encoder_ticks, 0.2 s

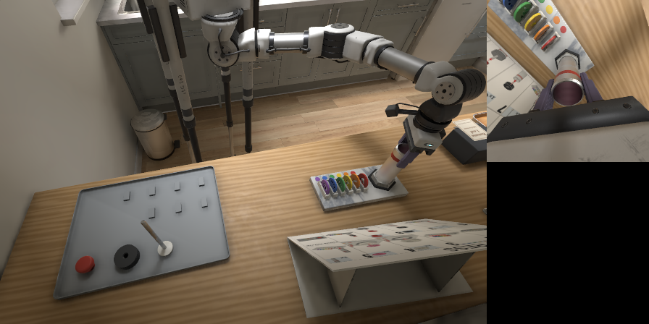R joints -61 95 84 68 88 98 124, 804 284 1025, 0 0 -100, -75 66 0, 47. Torso joints 684. Base. Camera 979 -298 1533, -56 27 -78, 45 89 -1
1358,3127,3000,2816,3047,3161,3460,47,684,0,0,2048

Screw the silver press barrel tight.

1358,3127,3000,2817,3047,3161,3488,41,684,0,0,2048
